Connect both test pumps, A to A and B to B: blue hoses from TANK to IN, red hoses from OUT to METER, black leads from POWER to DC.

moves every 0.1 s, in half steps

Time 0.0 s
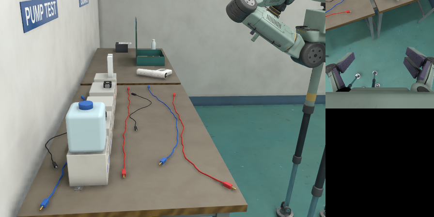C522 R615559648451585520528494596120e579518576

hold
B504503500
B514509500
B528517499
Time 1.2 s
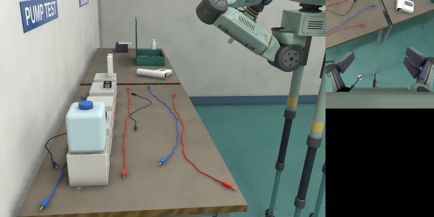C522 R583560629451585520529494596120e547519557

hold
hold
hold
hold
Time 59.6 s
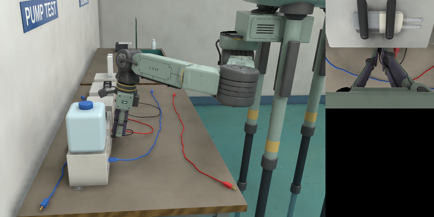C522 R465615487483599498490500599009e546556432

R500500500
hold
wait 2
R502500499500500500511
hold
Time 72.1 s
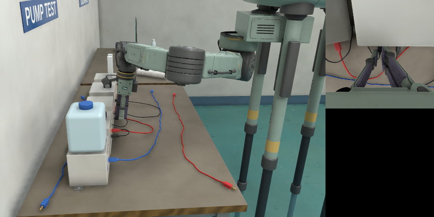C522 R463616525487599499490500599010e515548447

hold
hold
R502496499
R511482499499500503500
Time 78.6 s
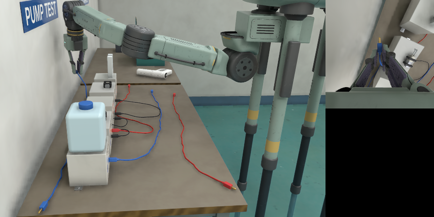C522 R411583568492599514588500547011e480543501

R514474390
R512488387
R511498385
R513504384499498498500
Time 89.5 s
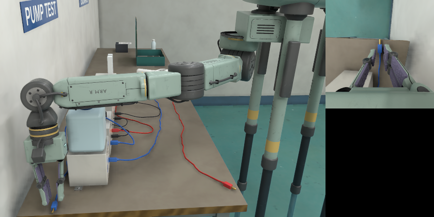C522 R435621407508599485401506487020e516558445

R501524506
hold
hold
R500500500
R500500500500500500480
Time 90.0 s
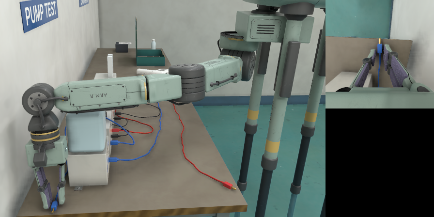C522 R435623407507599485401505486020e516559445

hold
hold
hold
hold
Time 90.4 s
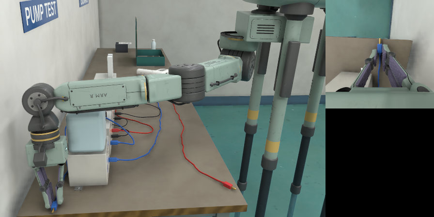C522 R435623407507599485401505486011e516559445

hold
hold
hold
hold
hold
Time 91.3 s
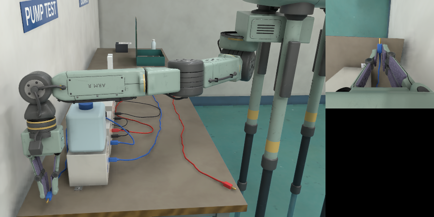C522 R432613408505599485401503487011e515556446

R468400532498506505500
R471410553500510504500
R474432578501520502500
R479452598500528500500
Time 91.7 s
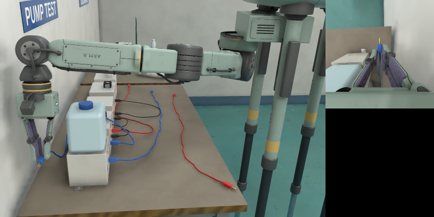C522 R426596420500599484400500497011e514547448

R484474609500534500500
R487486607502538499500
R489498606502540499500
R490500603502542499500e504504498
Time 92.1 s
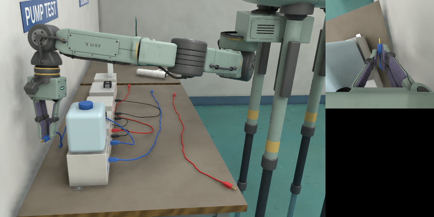C522 R424594439497599484402500521011e516543448

R500500597503540501500
R512500585503540501500
R532502569503540501500
R547500555503540501500
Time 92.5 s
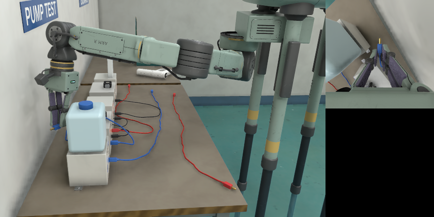C522 R428594459491599486414499551011e519543446

R569500536503540501500
R583500524503540501500
R596502513504540500500
R602502511504540500500
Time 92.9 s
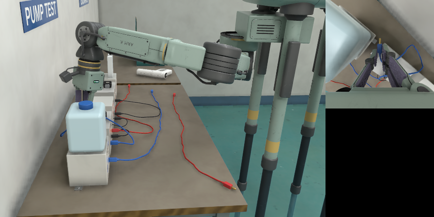C522 R445594464486599491432497574011e535544438

R605500509504540500500
R603500508504540500500e598524473
R604502505504540498500e597532477
R602504502506538499500
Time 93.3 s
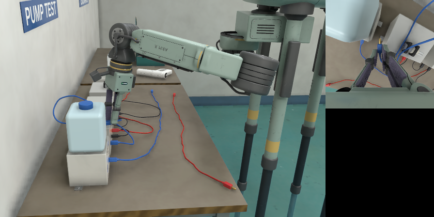C522 R466594466483598497456495589011e555548432

R597508486510538502500
R589516468517536503500
R569526440524530504500
R549534420529524506500
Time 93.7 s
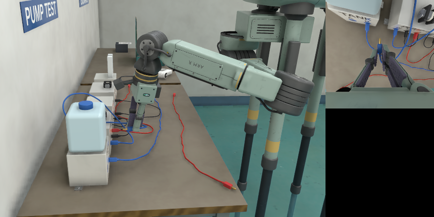C522 R483597458480597514478481596011e578560430

R533540404534518507500
R521542400534514507500
R510552405534510507500
R503562424528508505500
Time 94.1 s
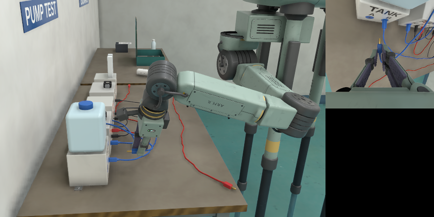C522 R486607438478589540489457590011e585575432

R493560461517506503500
R489546496
R491524509
hold
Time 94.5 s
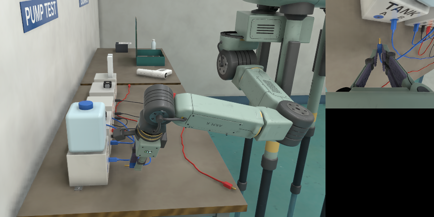C522 R485615436478587544491453588011e583582433

R498500501
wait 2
R500500500
R495502498
R484502499
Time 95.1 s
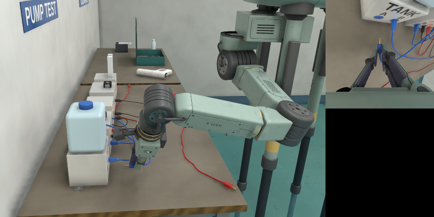C522 R485615436478587544491453588011e583582433

R473504499
R470504496
R468504497
R470504496
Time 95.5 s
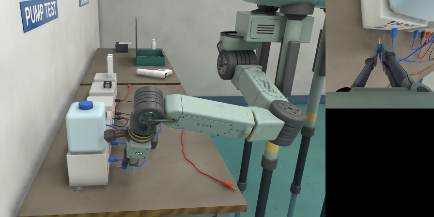C522 R479616436478587544491453588011e577581432

R470504496
R472502495
R473502499
R475500498
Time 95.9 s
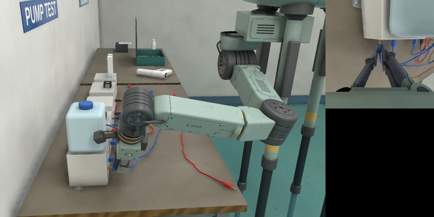C522 R473616435479587545491453588011e571580431

R472498497500498504500
R469498499499496507500
R471498498498496510500
hold
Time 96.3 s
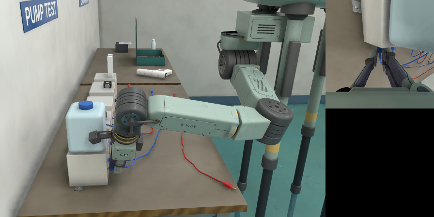C522 R471616435479587544491453588011e569580431

R482500499499496507500
R497498499501498502500
R502498499500500500500
R502498499
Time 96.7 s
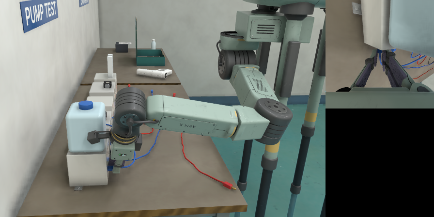C522 R470616435479587544491453588011e568579431

hold
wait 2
R502500499
hold
hold
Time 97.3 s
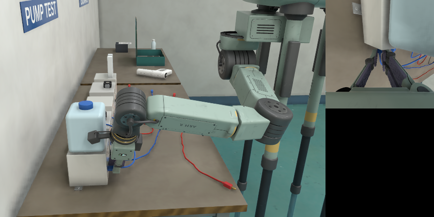C522 R470616435479587544491453588011e569580431

R503500501500500500510
R503500501500500500509
hold
hold
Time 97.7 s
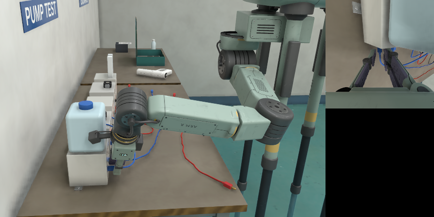C522 R470616435479587544491453588020e569580431

R506494499500498500500
R519484502501498502500
R537466505499496507500
R559448508499496512500
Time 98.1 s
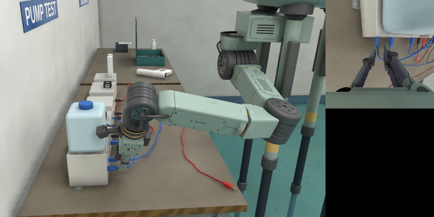C522 R476612435475587543491453588020e574579431

R567434518496500515500
R564426530491506519500e577502515
R549434535491510519500
R532452532493510514500
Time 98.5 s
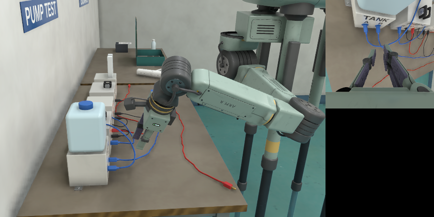C522 R488598441465585540500458591020e590580434

R518472520495508509500
R507488510
hold
hold
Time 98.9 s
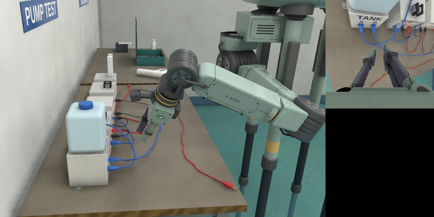C522 R489596443464585539503460591020e593579435

hold
B499499500
R500500500 B497496500
B494491500
B491485500
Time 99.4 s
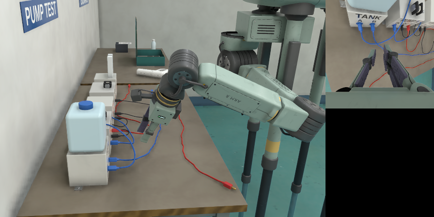C522 R490596445464585539503459591020e594579436

B487480500
B484475500
B482472500
B479468500
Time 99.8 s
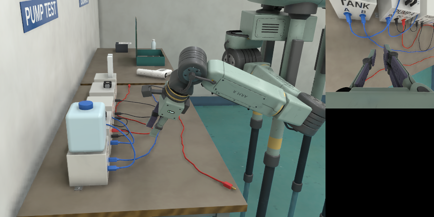C522 R497596454464585539503459591020e600579446

B477465500
B474461500
B474459500
B472456500
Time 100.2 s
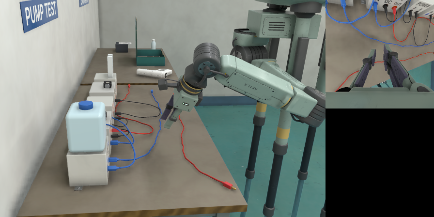C522 R508596469464585539503459591020e611579461

B471455500
B470455500
B470455500
B471455499
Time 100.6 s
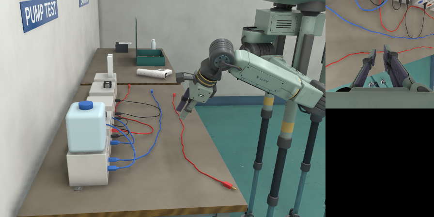C522 R520596487464585539503459591020e624579479

B472455499
B473457500
B474461500
B476464500
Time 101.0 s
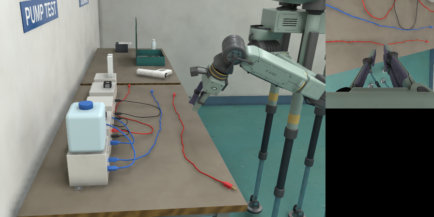C522 R532596505464585539503459591020e636579497

B478466500
B481469500
B483474500
B485478500
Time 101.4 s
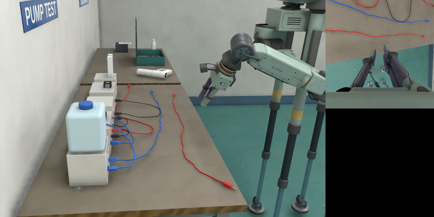C522 R541596518464585539503459591020e644579509

B489483500
B492488500
B496493500
hold
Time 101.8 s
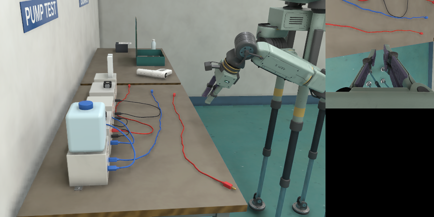C522 R545596523464585539503459591020e648579515

hold
hold
hold
hold
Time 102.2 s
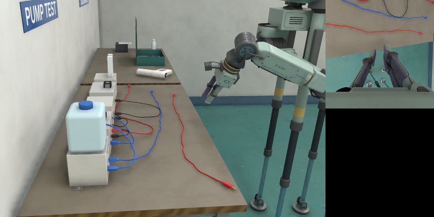C522 R545596523464585539503459591020e648579515

R490502516499506503500
R476504535500514504500
R462506557500522509500
R453508570501526511500
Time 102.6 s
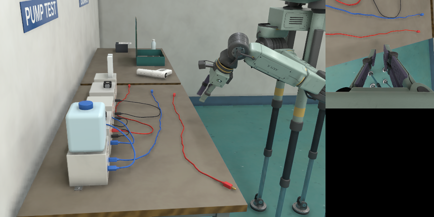C522 R539596531465583543515460590020e644581514

R443510583500532513500
R440510589500534515500
R439510592502536514500
R440508591504536514500
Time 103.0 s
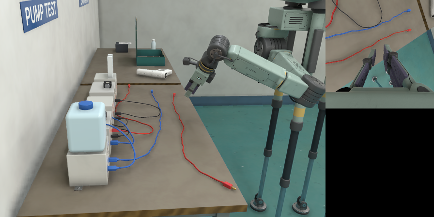C522 R527599550469580552541462583020e631585512

R439508592505536515500
R439510594507534515500
R440510591506534513500
R440510591508534512500
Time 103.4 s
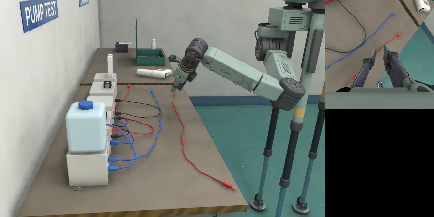C522 R515600569477575562564464568020e613588513

R441510588508534514500
R441510588510534513500
R443508587509534511500
R442508590511534510500
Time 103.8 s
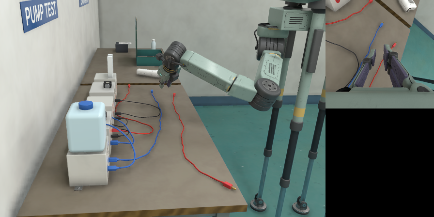C522 R503602587488569571581466547020e594591518

R442508590511534510500
R442510590513536509500
R442512590512536508500
R444514589512534508500
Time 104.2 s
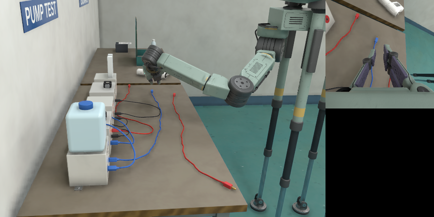C522 R491605606504562578592467521020e573592529

R450520589511530506500
R461528584511526504500
R479536560508516503500
R499534531503506503500
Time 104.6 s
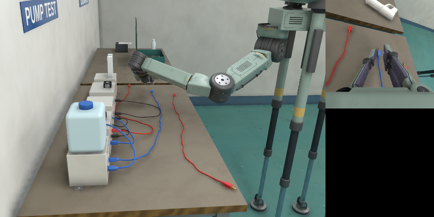C522 R484611621516557581595469504020e559593543

R505520511
hold
R499502498
hold
